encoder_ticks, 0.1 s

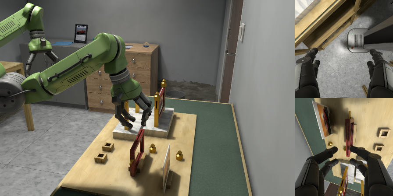R joints 26 -22 52 90 137 125 -22, 457 -377 167, 30 -13 -94, -62 72 -30, 30, tips 19 -23 147, 18 23 147, -18 23 146, -18 -23 147. L joints 1 -63 84 98 126 164 113, 306 128 222, -1 -30 -95, -100 2 0, 126, tips 18 74 147, 18 -74 147, -18 -74 147, -18 74 147. Torso joints 803. Base. Camera 58 -990 549, 54 75 -38, 82 -58 1
2345,1794,2642,3069,3610,3469,1803,30,19,-23,147,18,23,147,-18,23,146,-18,-23,147,2064,1329,3000,3165,3476,3912,3329,126,18,74,147,18,-74,147,-18,-74,147,-18,74,147,803,0,0,2048

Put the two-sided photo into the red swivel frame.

2424,1914,2665,2901,3567,3539,1681,30,19,-23,147,18,23,147,-18,23,146,-18,-23,146,2063,1330,3000,3164,3476,3912,3330,126,18,74,147,18,-74,147,-18,-74,147,-18,74,147,803,0,0,2048
